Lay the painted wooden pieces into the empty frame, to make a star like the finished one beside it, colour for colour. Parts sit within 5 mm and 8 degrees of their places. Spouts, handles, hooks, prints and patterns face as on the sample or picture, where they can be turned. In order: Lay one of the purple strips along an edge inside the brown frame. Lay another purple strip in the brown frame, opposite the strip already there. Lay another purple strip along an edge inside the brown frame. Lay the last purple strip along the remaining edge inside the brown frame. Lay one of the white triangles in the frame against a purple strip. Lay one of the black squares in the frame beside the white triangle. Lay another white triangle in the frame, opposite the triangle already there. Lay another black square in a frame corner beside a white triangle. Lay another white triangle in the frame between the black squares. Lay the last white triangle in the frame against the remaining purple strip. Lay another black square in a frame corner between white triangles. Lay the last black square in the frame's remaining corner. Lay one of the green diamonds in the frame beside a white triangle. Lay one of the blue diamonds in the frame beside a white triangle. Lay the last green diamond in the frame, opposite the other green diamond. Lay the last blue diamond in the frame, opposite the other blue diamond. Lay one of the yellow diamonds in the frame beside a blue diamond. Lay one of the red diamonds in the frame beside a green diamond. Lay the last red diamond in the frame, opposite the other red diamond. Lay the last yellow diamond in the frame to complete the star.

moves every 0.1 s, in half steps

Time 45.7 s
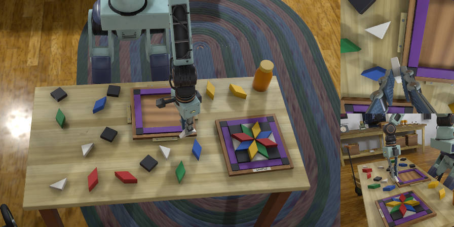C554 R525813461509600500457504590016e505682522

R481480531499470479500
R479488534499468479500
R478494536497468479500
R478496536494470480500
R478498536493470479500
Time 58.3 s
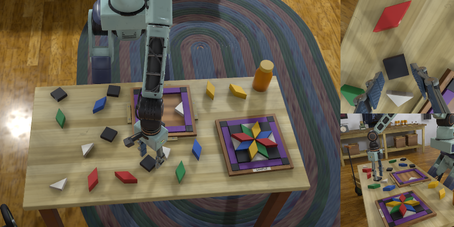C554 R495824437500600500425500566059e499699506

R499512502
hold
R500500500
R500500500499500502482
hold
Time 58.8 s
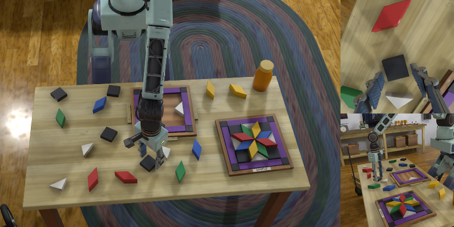C554 R495826437500600500424500566055e499700505

hold
R500500500
R500500500501500498493
hold
R500498500500500500500
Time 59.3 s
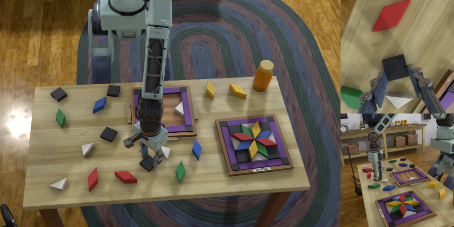C554 R495826437500600500424500566044e499700505

R500490500
R502478501500498500500
R506462510500486500500
R513454524502474501500
R525454545502470501500
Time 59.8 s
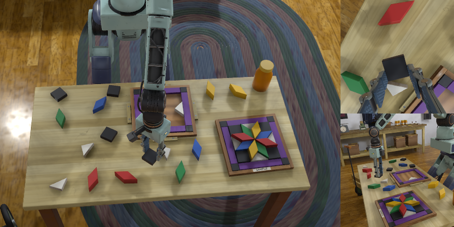C554 R497817441500600500417500555044e499694509

R535464566502468501500
R544476579500466500500
R547488582500468500500
R547496582503468499500
R547500582503468499500
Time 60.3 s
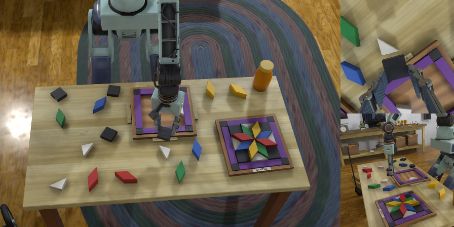C554 R509812462500600500404500528044e501680522

R545506582500468500500
R545510582500468500500
R539514567502468501500e517488526
R530520552503468499500e514496513
R518522531501474498500e504502500
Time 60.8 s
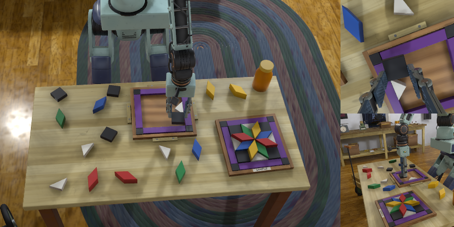C554 R519816480500600500400500498044e505675530

R508520515501480498500
R504512506
R501504503500496500500
R500498500
hold
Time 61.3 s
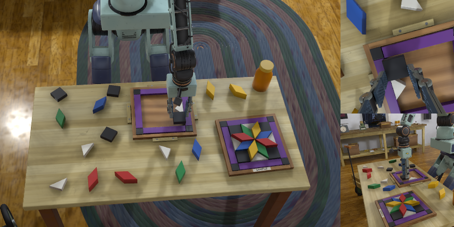C554 R519818481501600500400501491044e505676529

hold
hold
R500502500
R500508500500502500500
R500510500
R498510499
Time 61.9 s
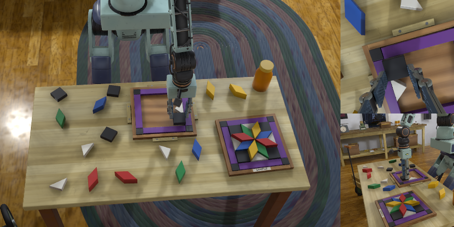C554 R519819481501600501400501492044e505676528

R497510501
R499510502
R500510500
R500510500
R500510500
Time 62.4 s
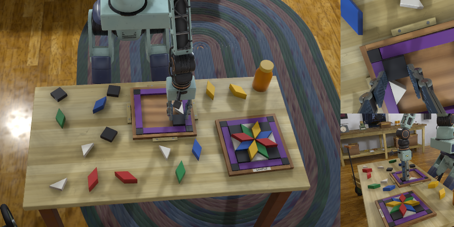C554 R519822481501600501400501492044e506678526

R500510500
R500508500
hold
R500502500
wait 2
R500502500501500498510
